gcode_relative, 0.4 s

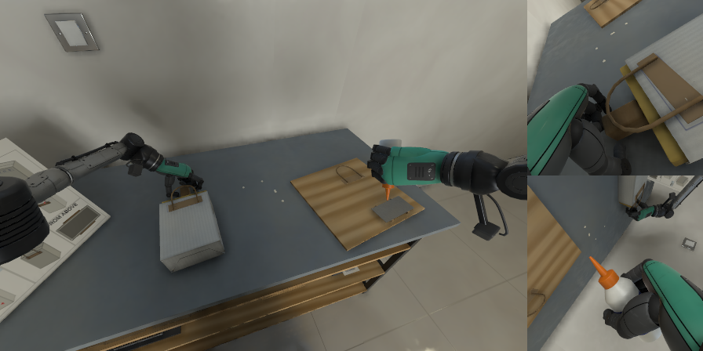R 523 -283 224, 90 -10 -43, 1 98 -20, 4, tips 15 33 123, 21 55 124, 4 49 123, -12 50 122, -28 61 109. L 610 259 20, -16 -6 -99, -37 93 1, 29, tips 16 -17 107, 16 -78 108, 6 -43 74, -10 -40 66, -22 -39 60. Base. Head 0 34. Camera 154 0 527, 74 0 -68, 0 -100 0

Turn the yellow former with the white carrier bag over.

T1 G91 G1 X0.0 Y0.0 Z0.0 A0.0 B0.0 C0.0 S0.0
T2 G91 G1 X-0.3 Y0.0 Z-1.0 A0.0 B0.0 C0.0 S23.2
T2 M100 (thumb) 0.6 -5.1 0.2
T2 M100 (index) 1.1 5.4 -0.8
